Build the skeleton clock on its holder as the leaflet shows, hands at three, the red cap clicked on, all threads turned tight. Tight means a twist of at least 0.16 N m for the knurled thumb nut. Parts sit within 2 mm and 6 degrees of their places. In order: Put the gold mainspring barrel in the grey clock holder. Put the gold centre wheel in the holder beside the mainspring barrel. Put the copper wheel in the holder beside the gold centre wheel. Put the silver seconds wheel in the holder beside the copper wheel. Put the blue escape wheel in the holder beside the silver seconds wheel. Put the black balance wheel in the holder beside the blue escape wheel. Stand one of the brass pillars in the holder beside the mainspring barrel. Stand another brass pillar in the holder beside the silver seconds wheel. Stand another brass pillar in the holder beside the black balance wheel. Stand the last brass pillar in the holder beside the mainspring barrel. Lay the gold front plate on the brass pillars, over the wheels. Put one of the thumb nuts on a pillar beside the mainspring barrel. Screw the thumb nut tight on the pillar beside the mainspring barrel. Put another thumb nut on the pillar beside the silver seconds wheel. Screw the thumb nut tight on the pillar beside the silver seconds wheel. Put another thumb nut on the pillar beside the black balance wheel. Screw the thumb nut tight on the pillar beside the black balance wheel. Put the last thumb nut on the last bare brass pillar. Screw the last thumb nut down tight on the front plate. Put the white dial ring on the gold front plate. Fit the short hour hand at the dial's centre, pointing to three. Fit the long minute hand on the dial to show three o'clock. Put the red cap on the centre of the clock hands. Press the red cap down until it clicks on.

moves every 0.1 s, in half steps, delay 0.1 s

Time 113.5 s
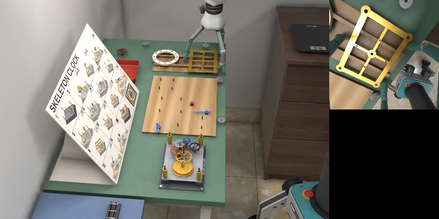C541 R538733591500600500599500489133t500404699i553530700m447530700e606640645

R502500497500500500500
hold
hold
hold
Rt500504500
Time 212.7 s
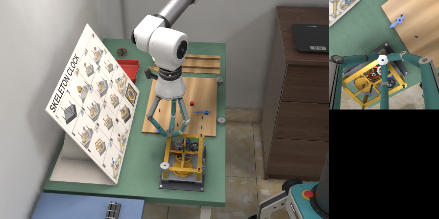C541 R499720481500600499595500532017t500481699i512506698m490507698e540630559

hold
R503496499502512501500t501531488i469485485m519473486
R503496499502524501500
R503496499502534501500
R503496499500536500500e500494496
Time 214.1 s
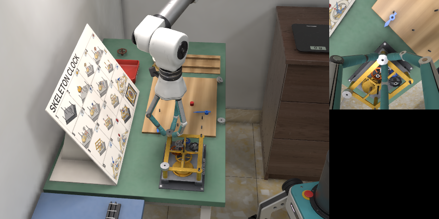C541 R499720481500600500599500511017t500481699i512506698m490507698e540629558

R503496499500538500500t501534486
R503496499500532500500t501534486i466486483
R503496499500522500500t501534486
Rt501534486i465486483
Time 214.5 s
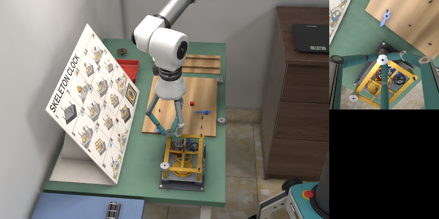C541 R499720481500600500600500495017t500481699i512505698m490507698e540628558

Rt501534486m519468484
Rt501534486
Rt501534486
Rt501526490i473490488m519480489
Rt500509497i491496497m505491497
Rt500499500i501500500m499500500
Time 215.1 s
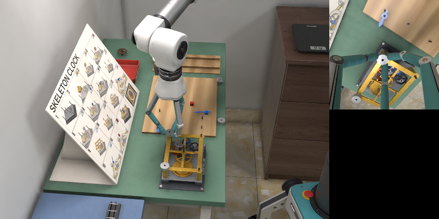C541 R499720481500600499600500491017t500481699i512506698m491508698e540628558

Rt500499500i501501500m498500500
Rt500499500i501501500m498500500
Rt500499500i501502500m498500500
Rt500497500i503502500m497501500
Rm496501500
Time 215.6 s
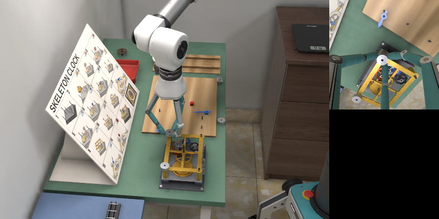C541 R499720481500600500600500490023t500478699i515507698m488509698e540628558

Rm498500500
Ri503503501m495502501
R504496498t500501500i503503501m495502501
R503486499i503503501m495502501
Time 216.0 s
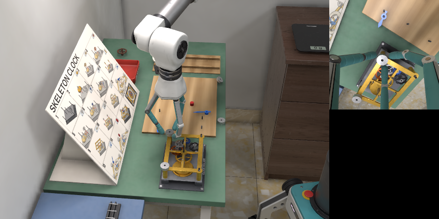C541 R499720481500600500600500490029t500475699i518509698m485510698e540628558

R507474504
R516466524
R528468550t500499500i501501500m499500500
R545474584
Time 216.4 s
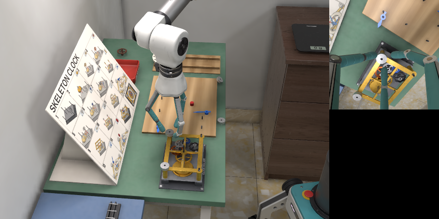C541 R499717482500600499600500490034t500476699i520511699m480512699e541627560

R560480609
R570484627
R575484638501500498500
R576486640e556484642
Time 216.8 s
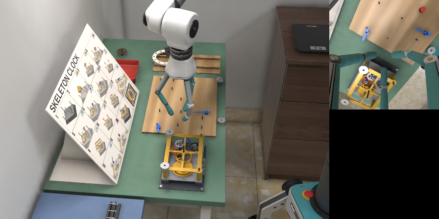C541 R507714498499600499600501490036t500475699i521512699m479512699e544623578

R576486640
R577486639
R577486639
R577484639
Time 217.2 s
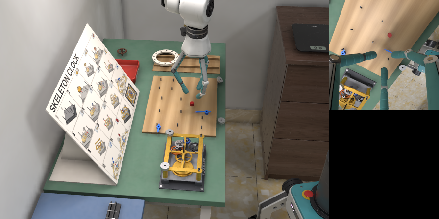C541 R519712521499600499600501490036t500475699i521512699m479512699e554620601

R575486638
R569486625e603516611
R561488608
R545490579
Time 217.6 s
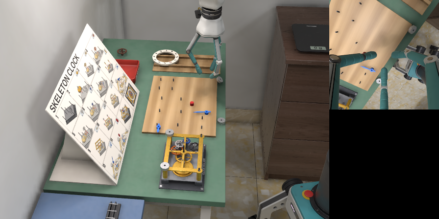C541 R531710544499600499600501490036t500475699i521512699m479512699e571623623

R534494556
R521496531
hold
hold
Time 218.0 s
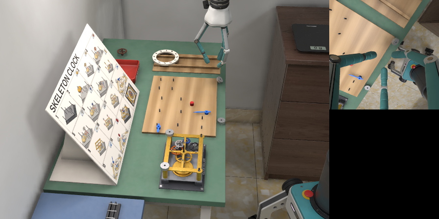C541 R538709555500600499600500490036t500475699i521512699m479512699e581625632

hold
hold
Rt500512500i502501500m498501500
Rt500522493
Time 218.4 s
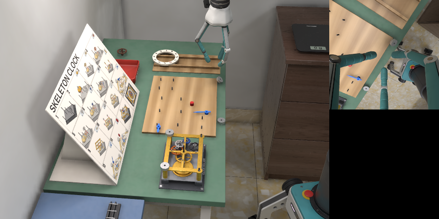C541 R538709556500600500600500490036t500476699i521512699m479512699e582625632

Rt500522492
Rt500522491
Rt500521489
Rt500520489
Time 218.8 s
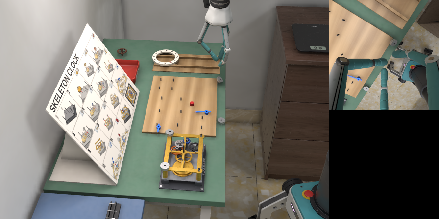C541 R538709556500600500600500490026t500505690i523513699m477513699e582625632

Rt500519487
Rt500518486
Rt500517485
Rt500515487
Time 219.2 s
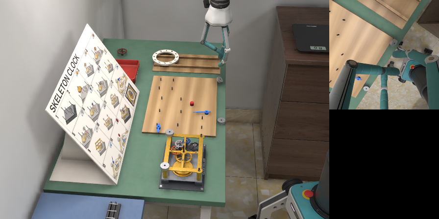C541 R538709556500600500600500490043t500531672i523513699m477513699e582625632

Rt500513490
Rt500511492
Rt500511492
hold
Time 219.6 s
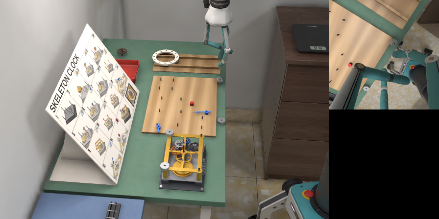C541 R538709556500600500600500490054t500548658i523513699m477513699e582625632

R504504500502502504500
R510516504503506511500
R519534512506510520500
R529552518507514530500
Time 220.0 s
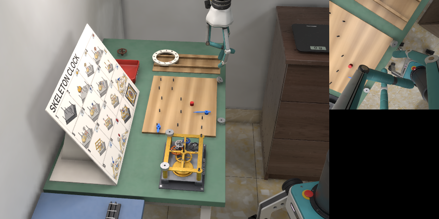C541 R538710556497600501599503488058t500553654i523513699m477513699e582625632

R535566524507518537500
R536572525507518542500
R533566523506518539500
R527552517504514531500
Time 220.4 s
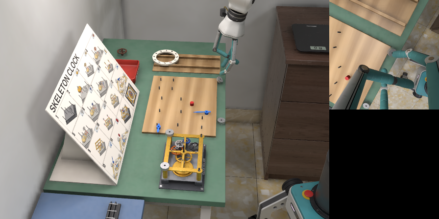C541 R542721561477597506595524480058t500553654i523513699m477513699e588630636

R518532509503510523500
R511516502
hold
hold
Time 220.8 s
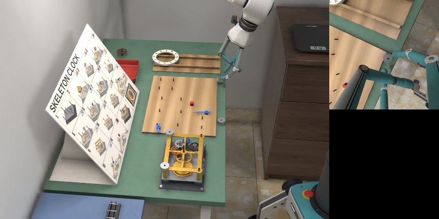C541 R544726563466593509590536475058t500553654i523513699m477513699e590633638

hold
R500508500e505500503
R496516500500498500500e503502499
R493524500e499502497
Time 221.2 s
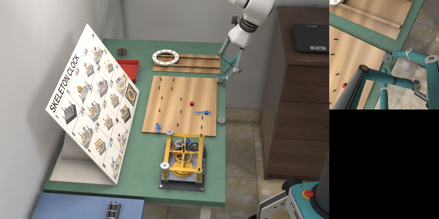C541 R544727563466593509590536475058t500553654i523513699m477513699e590633638

R490526501
R493524500
R494520501
hold
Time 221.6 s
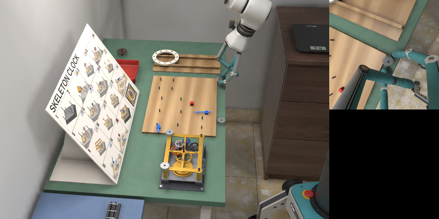C541 R542732563466593509590536476058t500553654i523513699m477513699e588633637

hold
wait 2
Ri496498501m504498501
hold
Ri496498501m504498501
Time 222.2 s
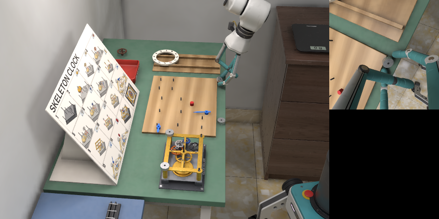C541 R541733564465593509590536476057t500553654i522513700m478513699e588634637

Ri495497500m505497500
Ri494496499m506496499
Ri495497499
Ri494497499m506497499
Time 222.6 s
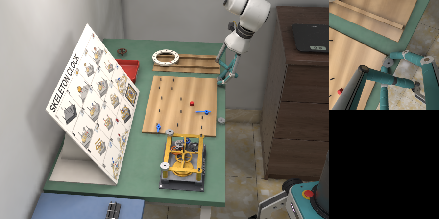C541 R542733564465593509590536476049t500553654i517510700m483510700e588634637

Ri492497498m507496498
Ri491498498m508496498
Ri490499497m509497497
Ri490500497
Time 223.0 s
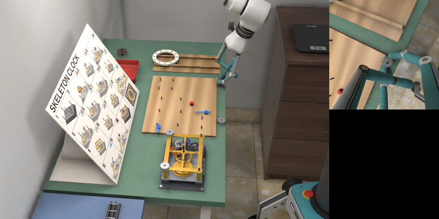C541 R542733564465593509590536476047t500553654i516507700m484508700e588634637

Ri490501497m510499497
hold
hold
R501486498
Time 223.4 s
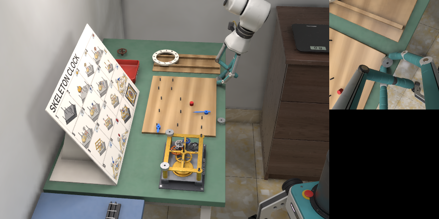C541 R541733564465593509590536476047t500553654i515509700m484508700e588634637

R499472497499500497500
R490458496498500487500
R482448496495500474500
R465442495489500456500
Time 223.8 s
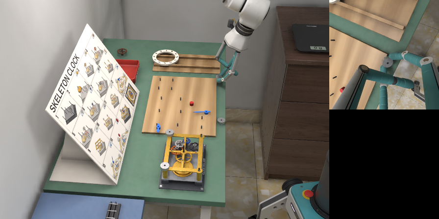C541 R541730563467594509591534476047t500553654i515510700m484508700e589633637

R453438492485500444500
R444442492481500435500
R441450489481500432500
R446476488480502436500e426494448
